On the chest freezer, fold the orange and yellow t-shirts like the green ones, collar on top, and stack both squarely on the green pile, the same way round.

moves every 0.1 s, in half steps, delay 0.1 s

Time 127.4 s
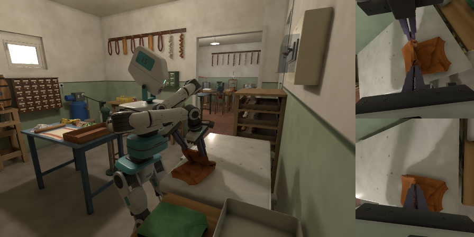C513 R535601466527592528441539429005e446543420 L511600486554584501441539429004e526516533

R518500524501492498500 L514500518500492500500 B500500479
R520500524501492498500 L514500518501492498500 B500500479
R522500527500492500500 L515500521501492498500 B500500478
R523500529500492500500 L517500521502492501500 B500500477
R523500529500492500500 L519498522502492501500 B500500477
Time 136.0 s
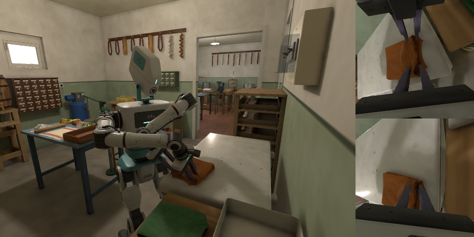C513 R520622448532588535446548431029e423560429 L496621466559580509446548431029e515532493

R489482487487500509500 L491482487489500511500
R491480489487500509504 L491482489489500509504
R493484494492500508500 L494484492492500506500
R499484498495500505500 L497484497495500505503
R502476501493500504500 L502476501494500507500
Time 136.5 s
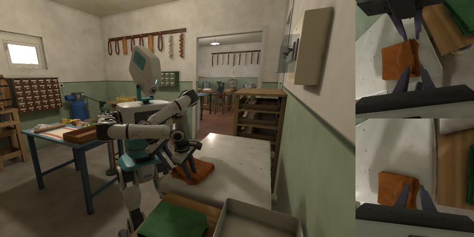C513 R518618445526593527443537427033e425554430 L494617464553585502443537427033e518529496

R505468505488500507505 L505468505491500510503
R509464513485500508500 L509464513489498511500
R516466519487500509503 L516468519489498511503
R522470527487500509500 L522472527489500511500
R529476537485500508503 L527476537489500511500
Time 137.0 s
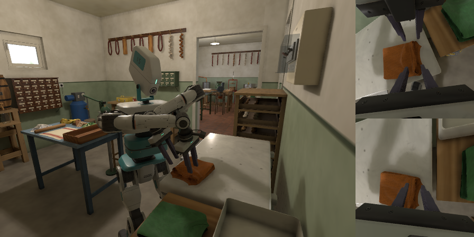C513 R520608448519597516440524423041e434544436 L497608467544590493440523424042e531521506

R537480547485500510500 L535482547489498511500
R541486553485500510503 L542488551489498511505
R545490556485500508500 L545494556489500511500
R543494555488500507503 L543498555491500510503
R532498542493500504500 L534500543494500507500
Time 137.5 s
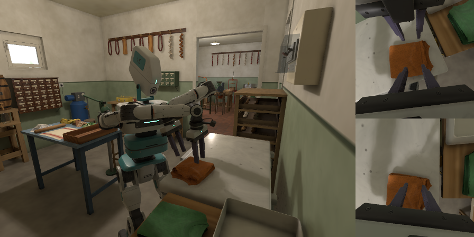C513 R531604462509600502439507421050e452539453 L507604481534592482438507422050e551519525

R516500519 L522500527497500503500
R503500503 L509500513
hold
R500500500500500500500
hold
